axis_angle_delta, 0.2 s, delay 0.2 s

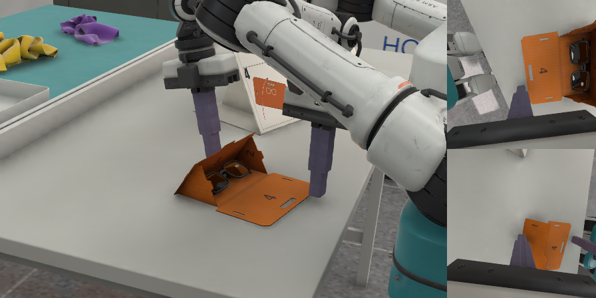R 518 -136 36, -26 2 -97, -96 8 26, 0. L 313 -120 24, -2 0 -100, 100 -8 -2, 0. Base. Camera -27 906 515, 42 -83 -37, -88 -47 6

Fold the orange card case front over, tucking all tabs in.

right position: -0.8 0.1 -0.4; rotation: 0.79 -0.60 -0.13 0.2
left position: 0.6 -0.1 -1.4; rotation: -0.66 -0.54 -0.52 0.1
